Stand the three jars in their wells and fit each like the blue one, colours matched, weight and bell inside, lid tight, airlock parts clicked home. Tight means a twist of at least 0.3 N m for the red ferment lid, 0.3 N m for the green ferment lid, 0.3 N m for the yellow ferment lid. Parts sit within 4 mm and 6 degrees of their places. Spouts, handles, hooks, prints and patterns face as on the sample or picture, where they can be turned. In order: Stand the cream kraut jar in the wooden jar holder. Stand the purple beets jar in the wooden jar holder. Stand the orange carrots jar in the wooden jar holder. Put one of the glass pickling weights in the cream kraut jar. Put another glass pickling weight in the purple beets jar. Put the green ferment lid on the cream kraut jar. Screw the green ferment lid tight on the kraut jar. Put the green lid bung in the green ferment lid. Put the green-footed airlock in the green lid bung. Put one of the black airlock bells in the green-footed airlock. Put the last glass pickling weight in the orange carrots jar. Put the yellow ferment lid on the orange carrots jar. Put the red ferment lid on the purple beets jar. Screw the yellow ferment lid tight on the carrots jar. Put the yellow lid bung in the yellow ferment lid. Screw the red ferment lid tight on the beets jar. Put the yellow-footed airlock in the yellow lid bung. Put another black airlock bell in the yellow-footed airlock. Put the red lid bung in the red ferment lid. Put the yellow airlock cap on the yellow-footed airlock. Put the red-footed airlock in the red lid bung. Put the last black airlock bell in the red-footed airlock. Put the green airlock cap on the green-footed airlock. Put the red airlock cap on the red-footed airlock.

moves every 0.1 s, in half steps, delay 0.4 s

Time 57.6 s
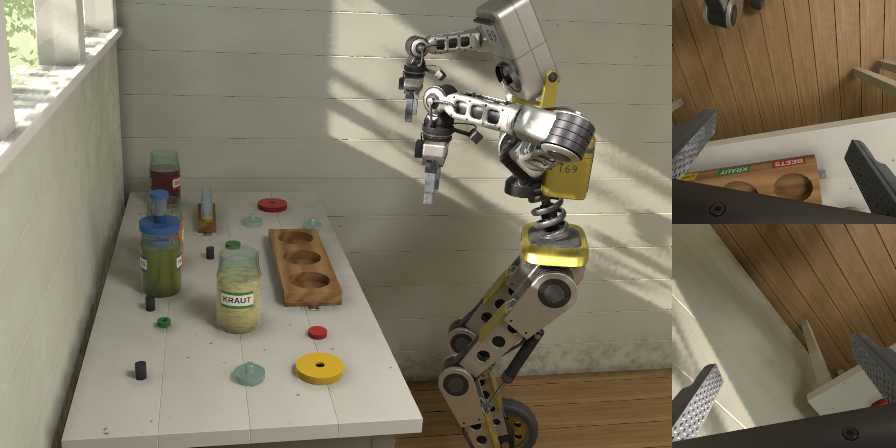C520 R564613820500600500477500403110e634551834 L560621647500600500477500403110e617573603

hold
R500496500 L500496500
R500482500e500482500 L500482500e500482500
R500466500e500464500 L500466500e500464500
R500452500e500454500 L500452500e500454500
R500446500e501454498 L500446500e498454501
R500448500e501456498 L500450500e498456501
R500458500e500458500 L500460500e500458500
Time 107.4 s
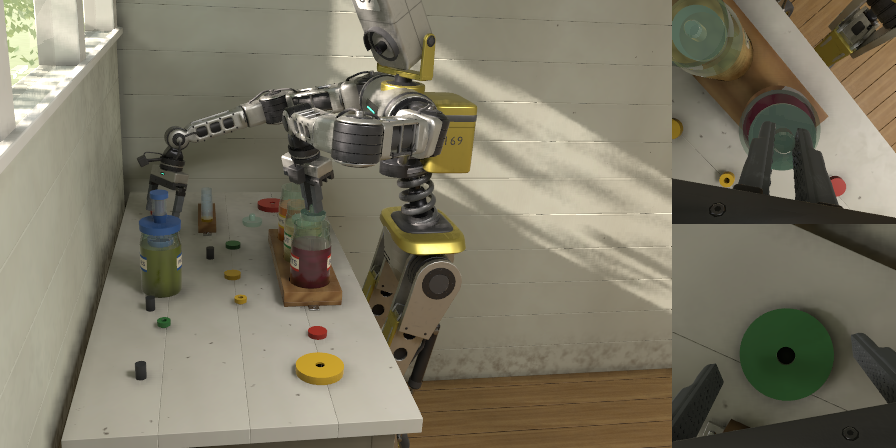C520 R387672731483597481427500569110e463598764 L494630641518597519573500432017e513571565

R500526500 L500542500
R500514500500500500460 L500540500
R499504498500500500460 L500534500
R500502500500500500460 L500524500500500500510
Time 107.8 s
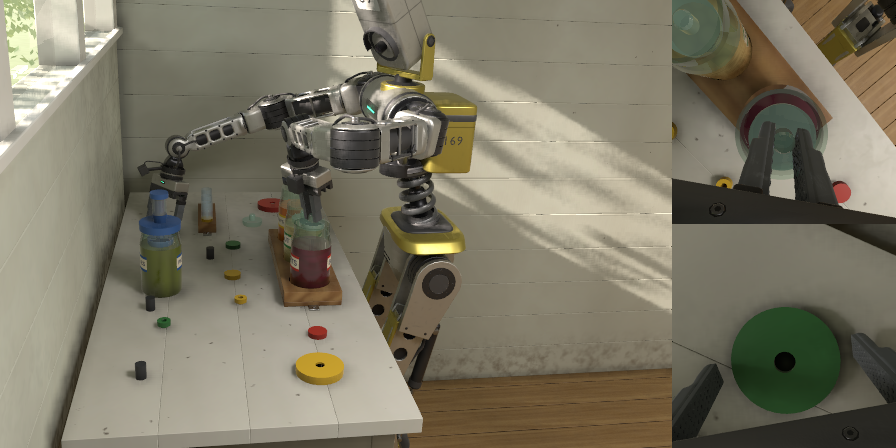C520 R388680731483597481427500568110e463603760 L494638641518597519573500432017e512575565

R500500500500500500490 L500514500
R500500500500500500490
R500500500500500500490
hold
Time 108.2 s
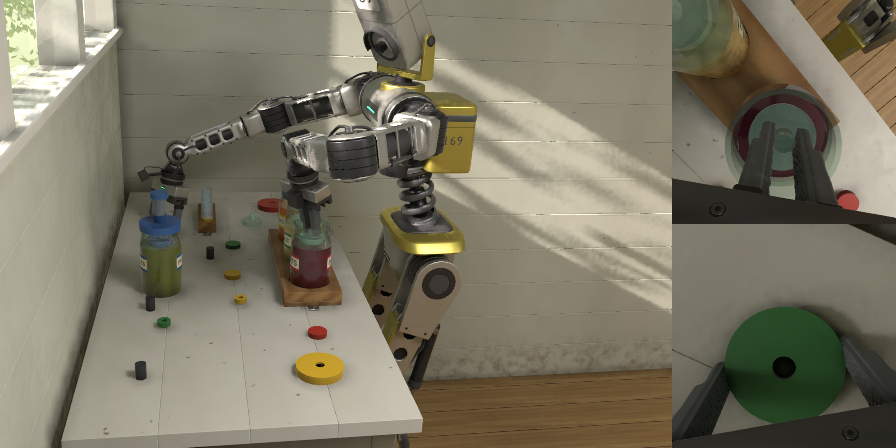C520 R387682731483597481427500568091e463604759 L494646641518596519573500432027e511579565

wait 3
R500488500 L500480500
R503472497500498500500 L500460500
R513456488501492502500 L500450500
R527446476500484500500 L498452499498500501525e504470499
R545438459500480500500e508458545 L485458492498492501500
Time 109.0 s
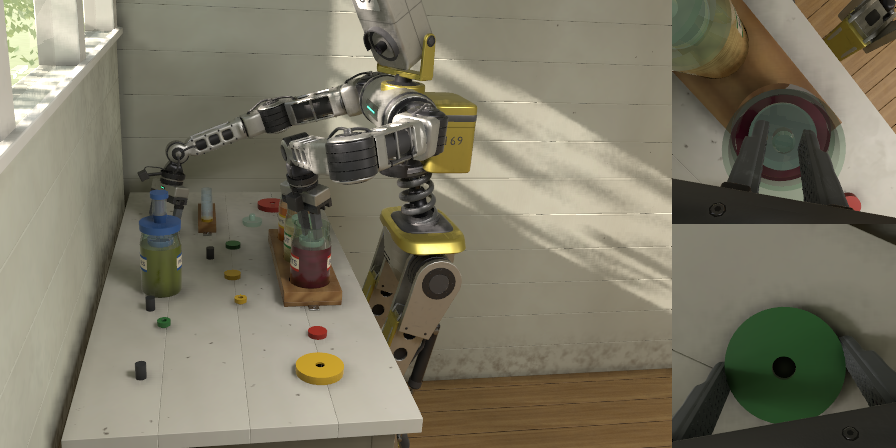C520 R388682731483597481427501568090e463603760 L494646641518596519573500432027e511578565

R558434447500480500500 L468468482500482500500
R567436441500482500500 L450476468500472500500
R571442440499484498500 L435482457498466501500
R572444437499484498500 L423492452496462501500
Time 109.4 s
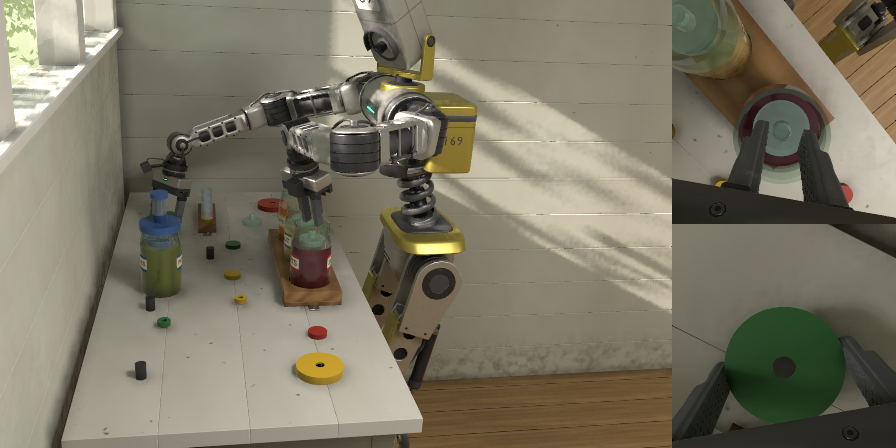C520 R391672728484597480422500563090e464597768 L494636641517597519573500432048e512573565

R575446439499486498500 L420504449497462503500
R577446438499486498500 L418518447497462503500
R577448440499486498500 L417528446496462501500
R580450441500486500500 L418538447496464501500
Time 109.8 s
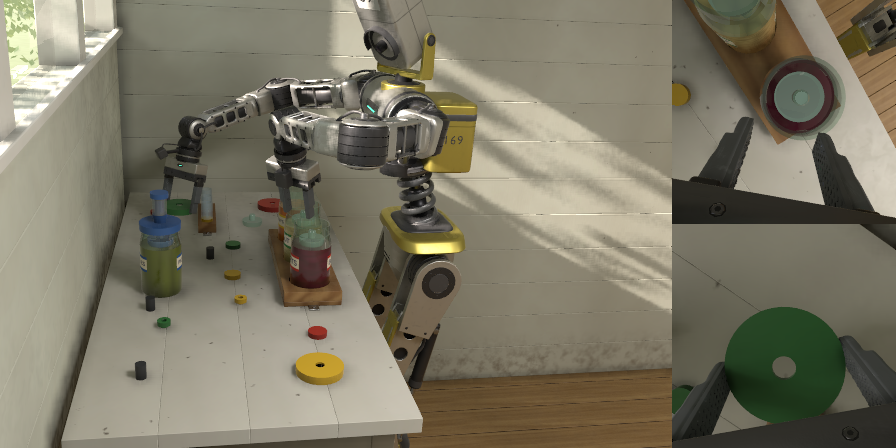C520 R406658715486597478415499552090e466590775 L482631634513597521586500449052e516572563

R582454443500486500500 L418542447498464501500
R584454442499486498500 L420546449499462502500e478512512
R584458444499486498500e489476482 L421550453501462502500e475512515
R587460448499486498500 L424552454501462502500
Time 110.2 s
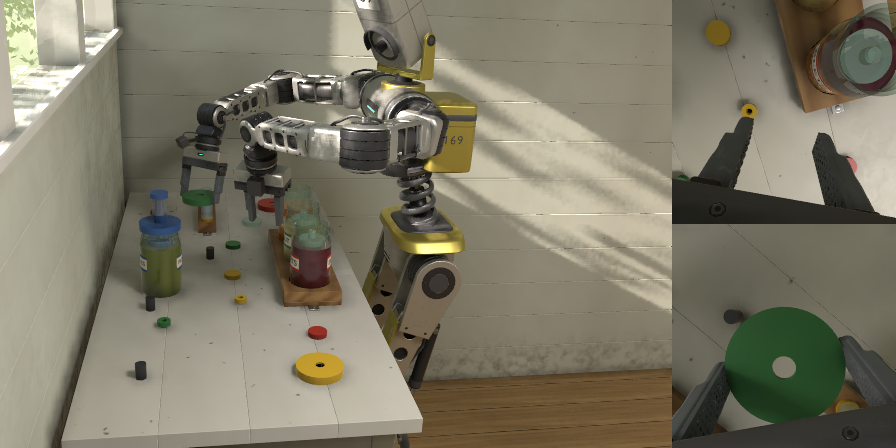C520 R422647702489597477410500543090e466585776 L464635622506597522597499476052e514574563

R590462451500486500500 L426552456502462501500
R593466454500486500500 L431554458502464501500
R596472456499486498500 L433554460502464501500
R599480461499484498500 L434556462502462501500
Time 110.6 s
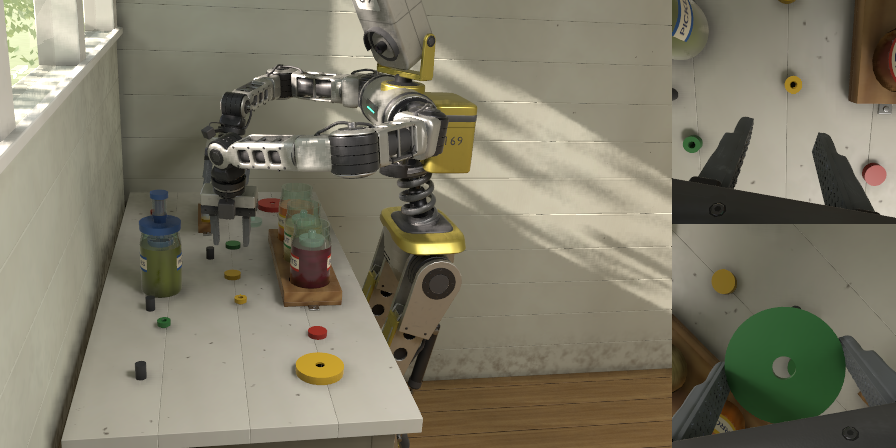C520 R440638691491597476406500534090e464581773 L447645612500597522600499503052e509578566

R603488466500484500500 L437556465503462503500
R604502470500482500500e483494451 L442556468501464504500
R599514476499480498500e485496450 L449556470501466502500
R579520479499482498500e487506452 L461548477501470502500
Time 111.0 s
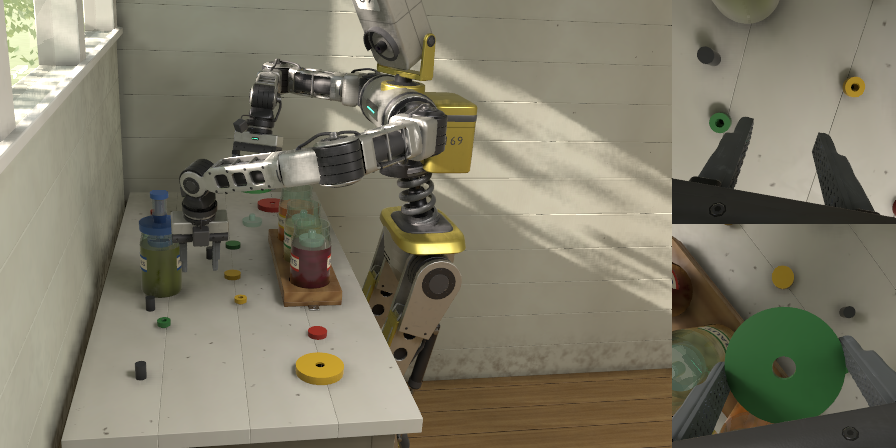C520 R461631681494597475403500524090e461578766 L433656602493597523595499530052e502585571

R553518482499486498500 L474536486501478502500
R528512488 L486518493
R510504497500498500500
R500500500 L498498501500500500500
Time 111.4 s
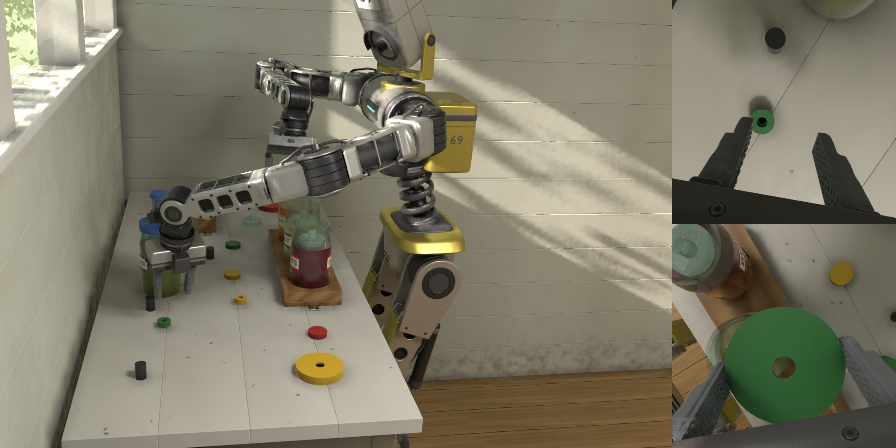C520 R482632675497597474401500510090e457577755 L421668595487597522584499554052e496592578

hold
L498500501
hold
hold
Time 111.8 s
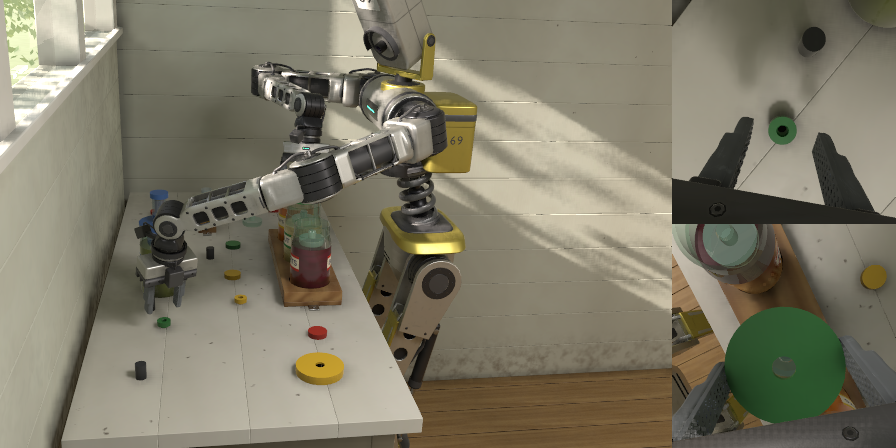C520 R487634673499597474400500506090e457578752 L419672594485597521580500560052e495594580

R501514502 L502516501
R501526502 L502532501
R500530500 L501538502
R500526500 L500534500
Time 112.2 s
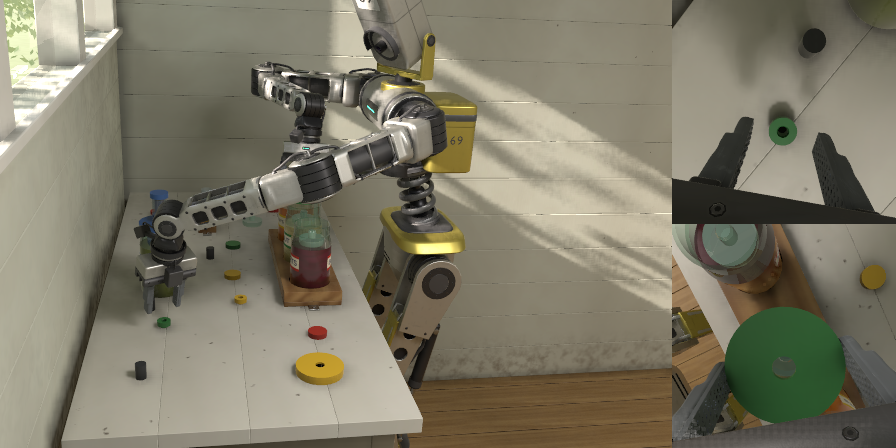C520 R487634673498597474400500506090e457578752 L419672594485597521580500560052e495594581

R500516500 L501524502
L500512500
hold
hold
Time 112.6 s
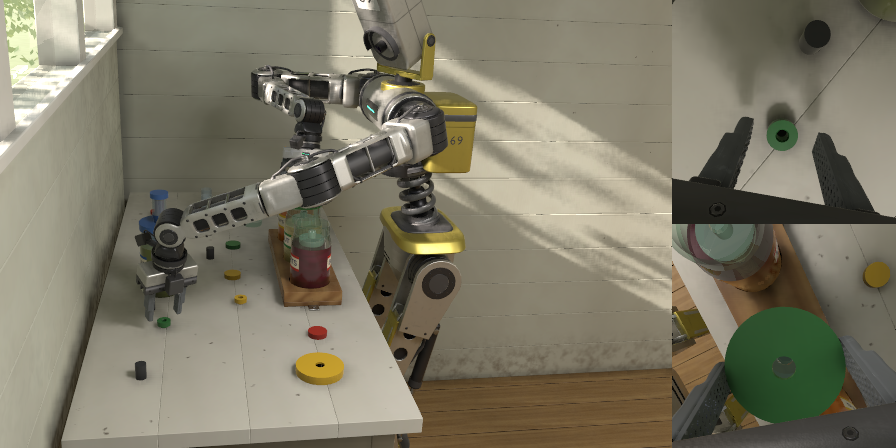C520 R487639673498597474400500506091e457582753 L419678594485597521580500560052e494598583

hold
R500506500500500500519
R500502500502498499500
R500496500509488502500
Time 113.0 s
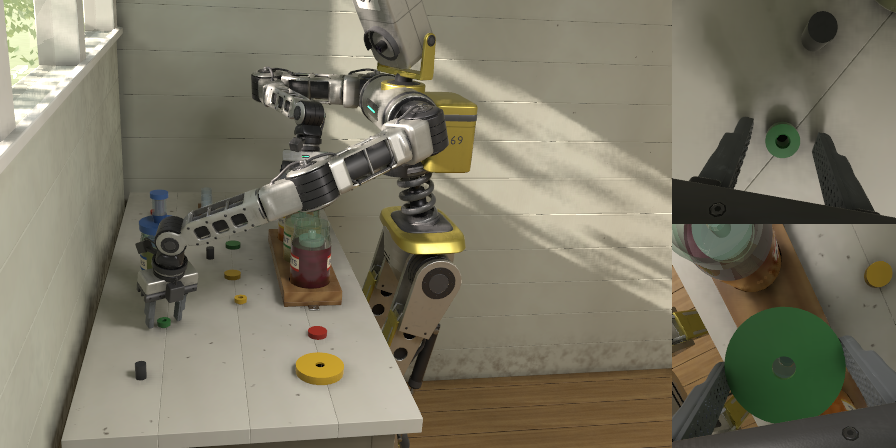C520 R487639673499597474400500506090e457582753 L419680594485597521580500560052e494599584

R501496502519478501500
R501500502523474502500
R499500502523472502500
R499500504523472502500
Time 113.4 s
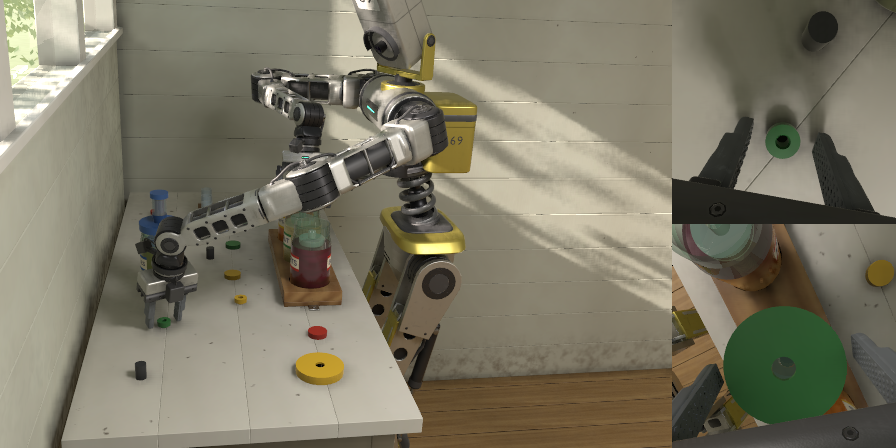C520 R487640673499597475400500504109e457581751 L419680594485597521580500560052e494599584

R499500504522470504500
R501502502514446505500
R500500500504422501500
R498500501500410500500
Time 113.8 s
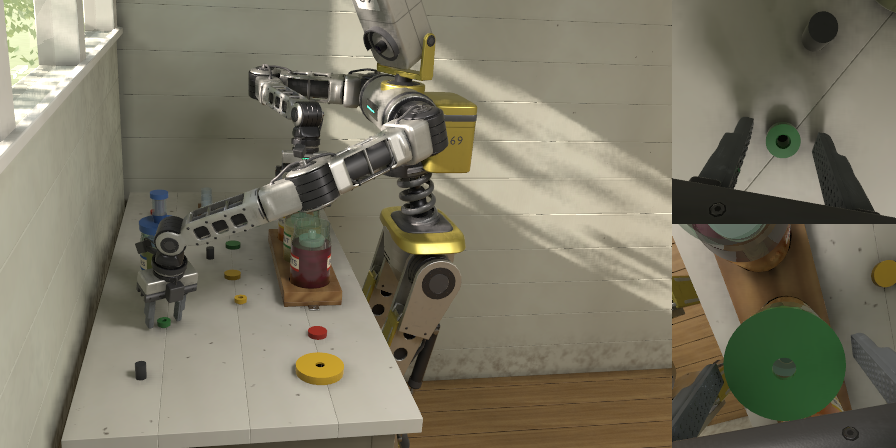C520 R487639674501600492401500485109e456578742 L419680594485597521580500560052e494599584

R500500500500406500500
R500500500500406500500e500492500
R500500500500406500500
R500500500500406500500
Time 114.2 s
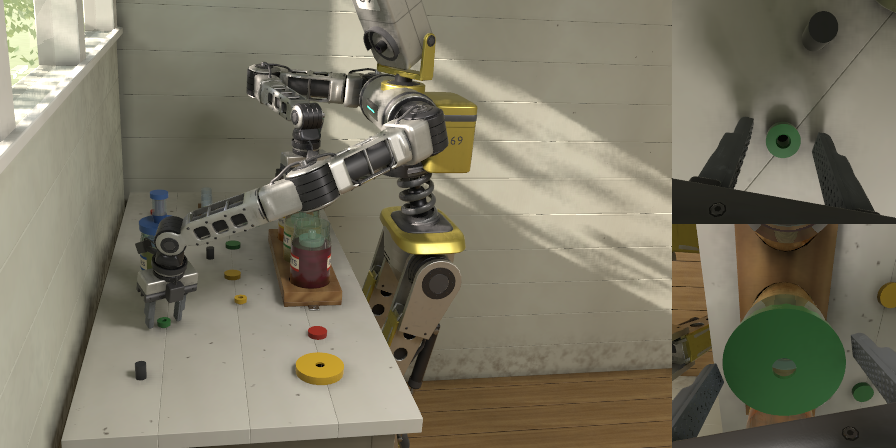C520 R487639674500600500417500444109e455577739 L419680594485597521580500560052e494599584

R502500499500412500500
R500500500500444500500
hold
hold
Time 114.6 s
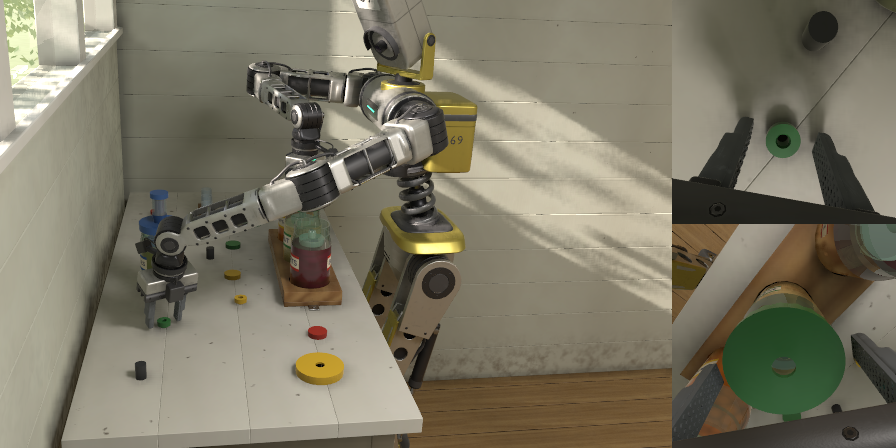C520 R487639674500600500473500404109e455576739 L419680594485597521580500560052e494599584

R500500500500500500460
R500500500500500500460
R500500500500500500460
R500500500500500500490
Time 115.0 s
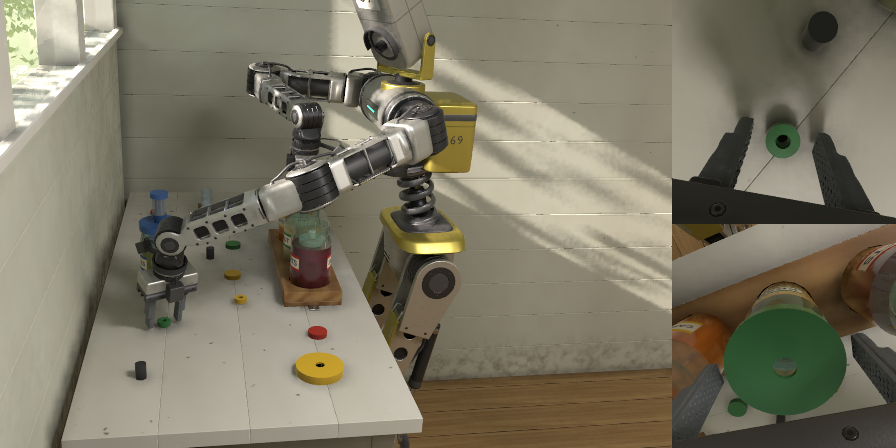C520 R487639674500600500506500400109e455576739 L419680594485597521580500560052e494599584

R501500502500500500490
R501500502500500500490
hold
hold
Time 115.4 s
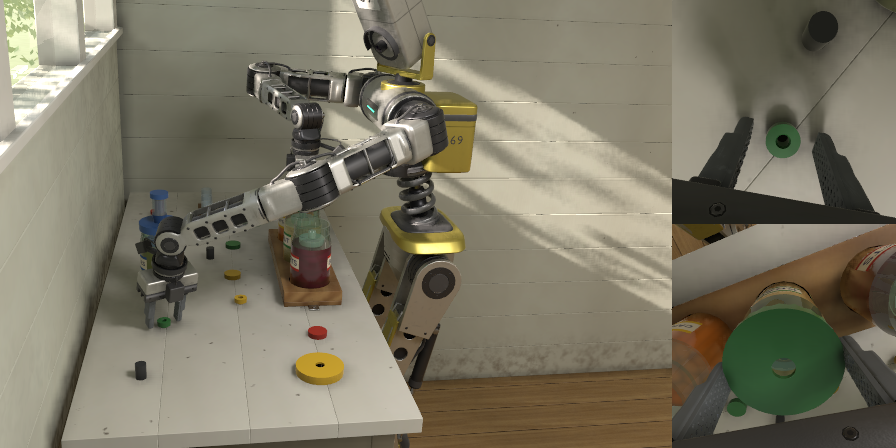C520 R487639674500600500506500400089e455576738 L419680594485597521580500560052e494599584

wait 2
R501506502 L500500500500500500460
R501510502500508500500 L500500500500500500460
R501510502500544500500 L500502500500500500460
R501510502500582500500 L498502501500500500473
R501510502500602500500
R501510502500606500500
R500510500500606500500e500502500
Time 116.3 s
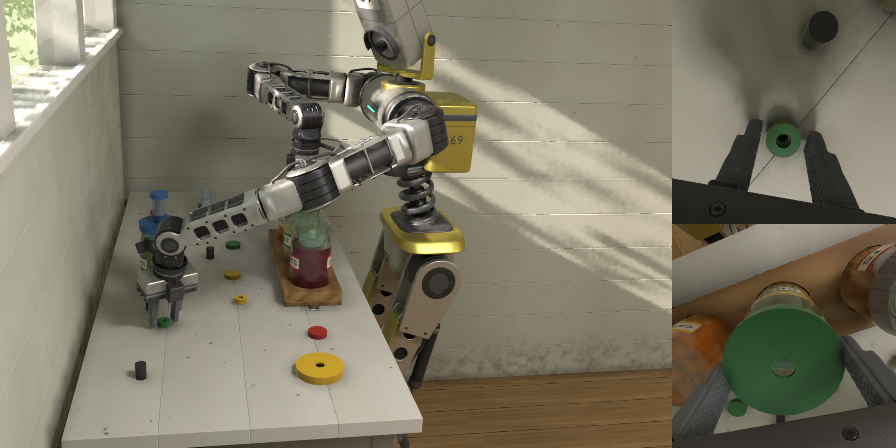C520 R487639674500600500501500400089e455576738 L419680594485597521580500560027e494599584

R500510500500606500500
R500510500500606500500
R500508500500608500500
R500508500500608500500
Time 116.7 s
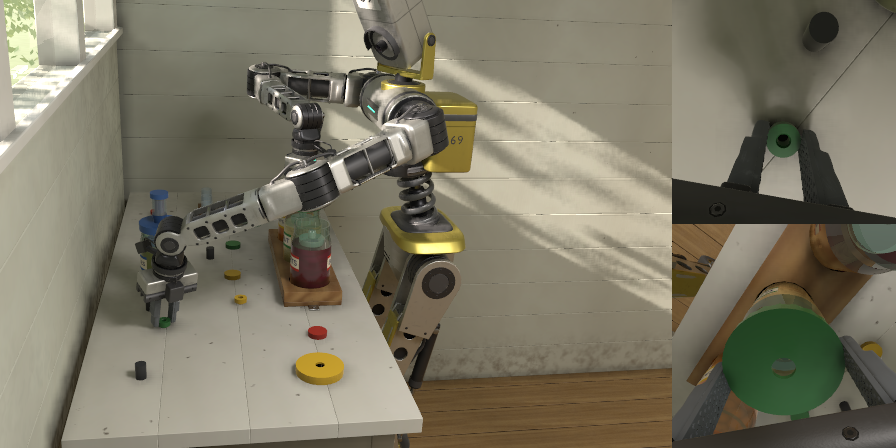C520 R487640674500600500434500425089e455577738 L419680594485597521580500560027e494599584

R500508500500606500500
R498508501500606500500
R498508501500606500500
R498508501500608500500
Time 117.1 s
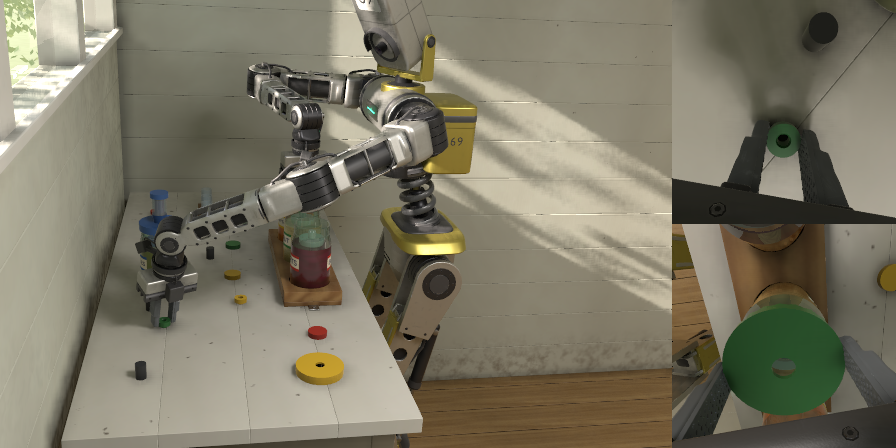C520 R487640674500600500400500492089e455577739 L419680594485597521580500560027e494599584

R498508501500608500500
R498506501500606500500
R498506501500606500500
R498506501500608500500e500500500
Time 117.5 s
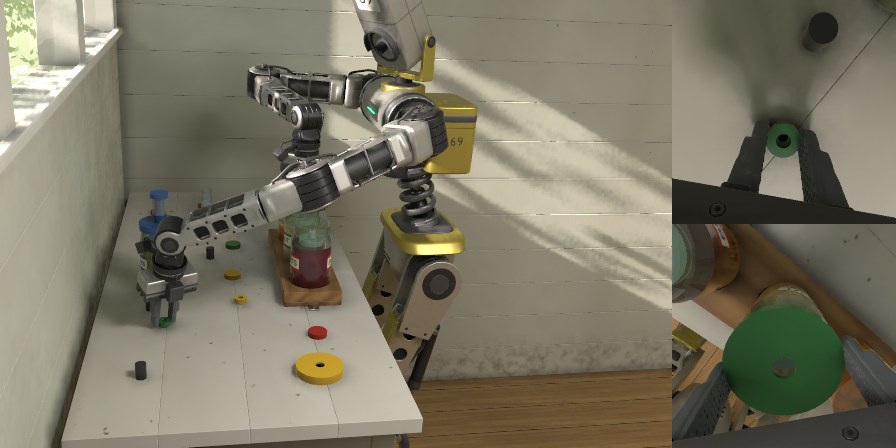C520 R487640674500600500423500563089e455578739 L419680594485597521580500560027e494599583

R498506501500608500500
R498506501502606499500 L500502500
R498506501502600499520
R499504502500564500500
